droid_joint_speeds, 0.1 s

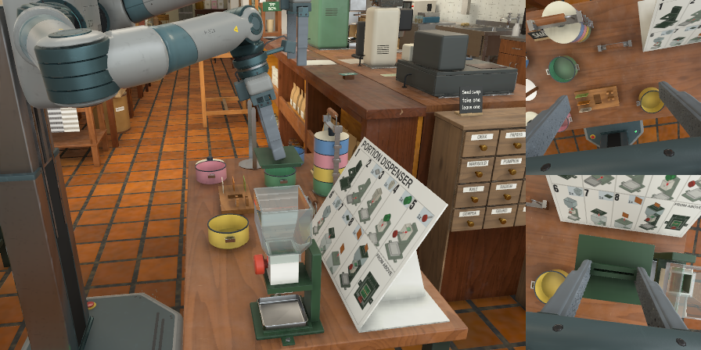R joints 79 72 -74 119 79 -86 46, 558 -418 312, 26 1 -97, 1 -100 0, 63. L joints 106 -3 -90 59 104 -98 63, 663 -103 458, 0 0 -100, 0 -100 0, 128. Torso joints 795. Base. Camera 418 -1348 624, 11 92 -37, 99 -12 -2

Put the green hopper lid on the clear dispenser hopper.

[-0.02, 0.35, 0.13, -0.34, 0.21, 0.04, -0.69, 0.59, 0.00, 0.00, 0.00, 0.00, 0.00, 0.00, 0.00, 0.00, 0.000, 0.000, 0.000, 0.00]
